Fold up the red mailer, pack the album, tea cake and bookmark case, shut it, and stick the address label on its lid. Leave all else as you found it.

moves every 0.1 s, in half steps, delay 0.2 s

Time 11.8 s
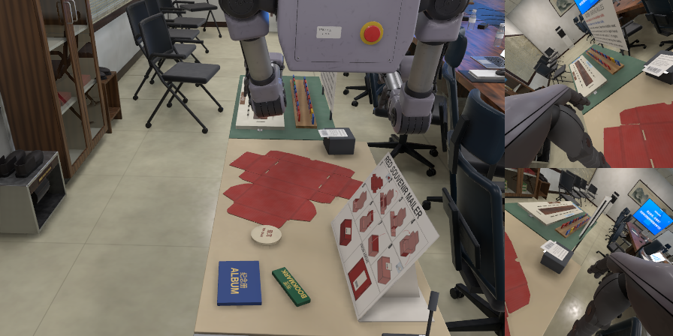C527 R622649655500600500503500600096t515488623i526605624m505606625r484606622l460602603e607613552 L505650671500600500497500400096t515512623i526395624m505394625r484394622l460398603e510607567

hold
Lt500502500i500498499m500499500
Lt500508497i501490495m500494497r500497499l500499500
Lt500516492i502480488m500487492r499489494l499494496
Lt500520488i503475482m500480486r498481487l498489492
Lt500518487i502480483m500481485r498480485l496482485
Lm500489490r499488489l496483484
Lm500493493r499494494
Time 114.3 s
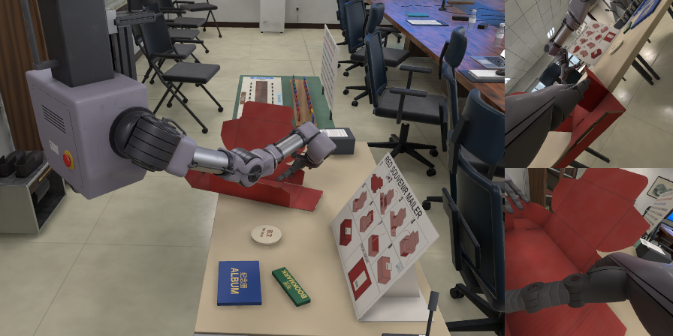C527 R538703616478597496491502600096t598479581i525600625m505653602r480644597l456622585e492649543 L451709639538592506414533540030t556396575i530356596m505347602r480355598l456377585e355686594

R497500491503504499500 Li500501499
R492502483504508501500 Li500502500
R490502482503508502500
R490502482503508502500 Li500501500
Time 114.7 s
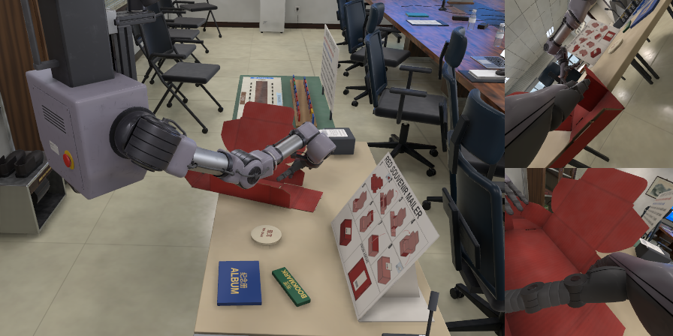C527 R538703615478598497493501600096t598479581i525600625m505653602r480644597l456622585e491651542 L451710640538592506414532540029t556396575i530358596m505347602r480355598l456377585e356687594

R493502481503508499500m500500501 Li500501501
R492506480504508498500
R490506479507508497500 Li500501502
R490506482507506497500m500497502 Li500500502
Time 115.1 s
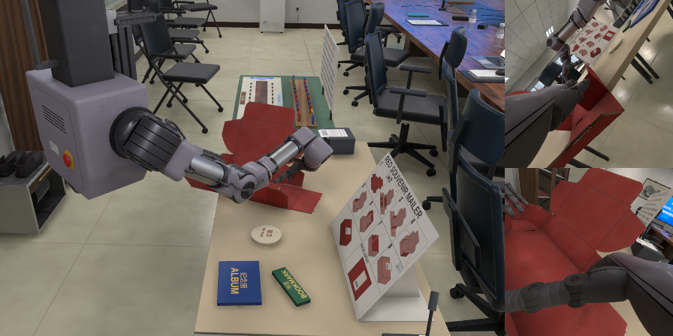C527 R536704612478598501499498600096t598479581i525600625m505654601r480644597l456622585e487660537 L451710640537593506414532540029t556396575i530358595m505347602r480355598l456377585e356687594

R495504489m500499500 Li500500502
Li500501502
Rm500499500 Li500502503
Rm500500501
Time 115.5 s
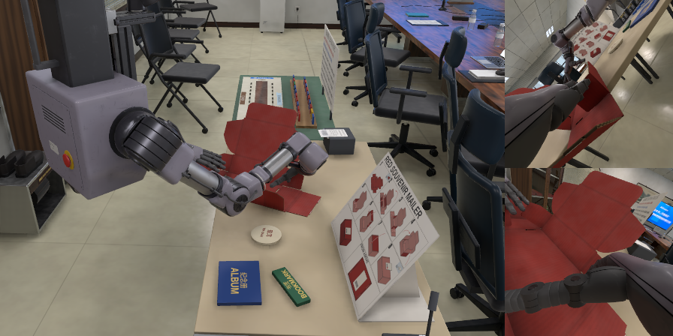C527 R534705608480598506503494600096t598479581i525600625m505653602r480644597l456622585e483667533 L450710639537593506414532540029t556396575i530357596m505347602r480355598l456377585e356687594

Li500502503
Li500501502
hold
Li500500501
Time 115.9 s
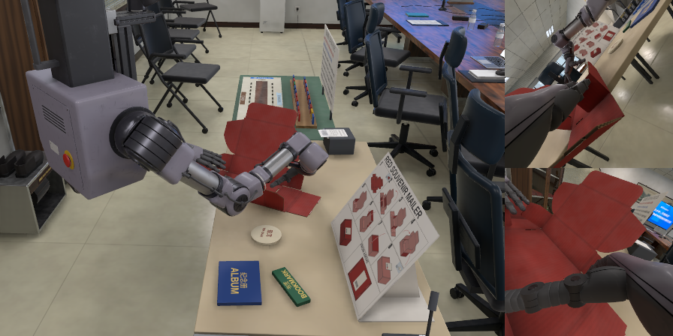C527 R535705609480598506503495600096t598479581i525600625m505654602r480644597l456622585e483667533 L451710640537592506414532540029t556396575i530358598m505347602r480355598l456377585e356687594

R498498499
R496490492501502498500 L495494489i500500501
R492480483504506498500 L490484482
R488482468509512497500 L491470485497502501500
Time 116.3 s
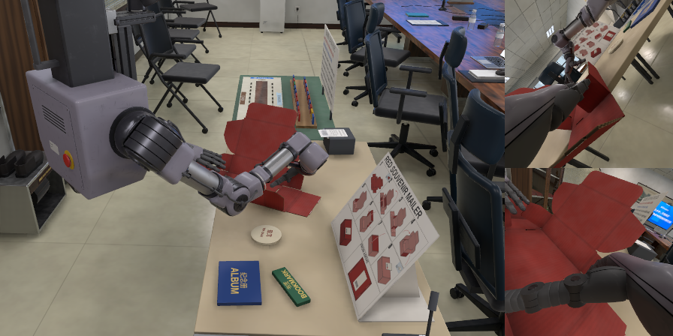C527 R535704609480598506503495600096t598479581i525600625m505654602r480644597l456622585e483667533 L451710640538592506414532539030t556396575i530356596m505347602r480355598l456377585e356687594

R484494459514520493500 L499458497492504502500i500501501
R486500470513516494500 L511462512482508502500i500498498
L517476521472510503500i500498498
L522486529467510502500i500497496
